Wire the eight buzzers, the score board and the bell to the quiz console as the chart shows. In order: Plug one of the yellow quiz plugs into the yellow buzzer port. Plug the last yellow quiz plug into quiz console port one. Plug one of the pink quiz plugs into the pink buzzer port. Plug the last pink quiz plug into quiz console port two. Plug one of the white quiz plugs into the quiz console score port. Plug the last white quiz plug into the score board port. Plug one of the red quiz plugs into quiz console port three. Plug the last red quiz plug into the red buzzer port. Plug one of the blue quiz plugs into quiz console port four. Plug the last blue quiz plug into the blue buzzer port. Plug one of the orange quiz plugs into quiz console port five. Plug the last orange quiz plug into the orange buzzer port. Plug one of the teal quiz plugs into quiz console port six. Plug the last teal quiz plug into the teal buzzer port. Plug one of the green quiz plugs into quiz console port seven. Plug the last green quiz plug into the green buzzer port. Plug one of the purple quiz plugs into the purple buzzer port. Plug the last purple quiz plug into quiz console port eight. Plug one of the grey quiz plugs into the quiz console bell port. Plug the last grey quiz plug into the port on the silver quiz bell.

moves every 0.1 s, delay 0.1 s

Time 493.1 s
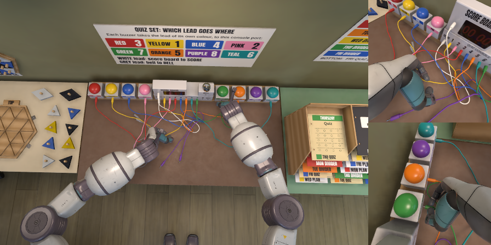C578 R557795337452576545580558487000t523543633i529567636m509556579e594714210 L485790292565576507565450444010t524464633i526420635m509445593e381713201

R499500503t503518491i502482488
R499499505t504520489i503480486
R499499506t504521489i503479485
R499500506
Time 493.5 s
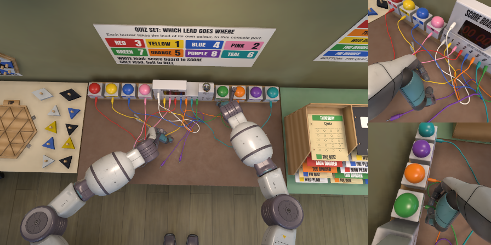C578 R557795338452575545580558487000t523544633i528568636m509556579e592714210 L485789292565576507565450444010t524464633i526420635m509445593e381713201

R499499504i504479485
R499498504
hold
R500498504
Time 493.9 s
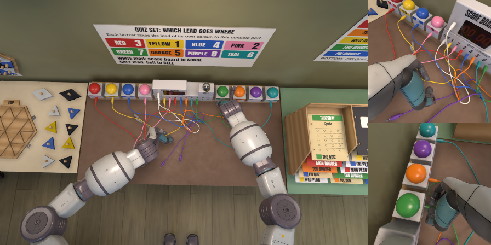C578 R557795339452576545580558487000t522544633i528568637m509556579e591714211 L485789292565576507565450444010t524464633i526420635m509445593e381713201

R501498504
R501499504
R501500504
R501501504
